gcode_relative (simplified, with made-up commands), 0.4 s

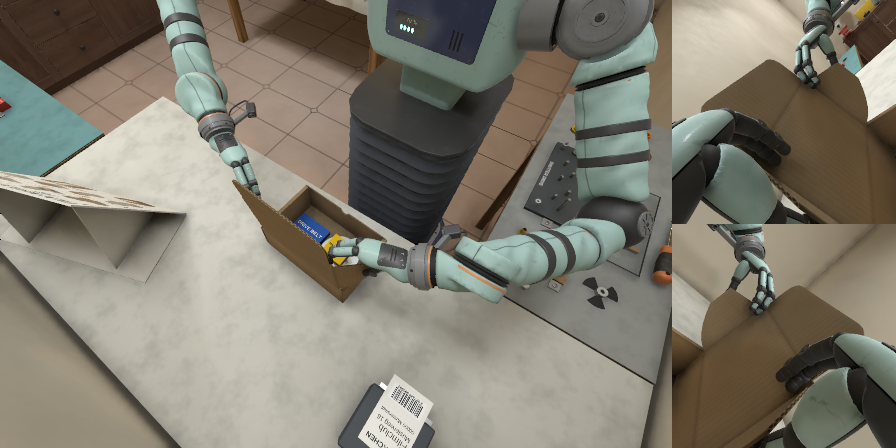R 478 -129 196, 24 44 -86, 39 77 51, 49, tips 10 9 105, 18 71 106, 4 71 106. L 489 109 195, 21 -46 -86, -33 80 -50, 57, tips 11 -4 104, 18 -74 105, 4 -74 106. Base. Camera 660 216 684, -39 -31 -87, -59 80 -2

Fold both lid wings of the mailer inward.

T1 G91 G1 X-9.1 Y5.0 Z-0.8 A0.5 B-0.5 C-1.5 S0.0
T1 M100 (thumb) 3.9 42.3 -13.6
T1 M100 (index) -1.0 -30.3 -6.7
T1 M100 (middle) 0.3 -20.2 -3.9
T2 G91 G1 X-9.5 Y-4.7 Z-0.2 A-1.4 B-0.8 C1.5 S44.3
T2 M100 (thumb) -2.3 -6.0 -0.2
T2 M100 (index) 0.2 7.4 0.0
T2 M100 (middle) 0.5 7.4 -0.4
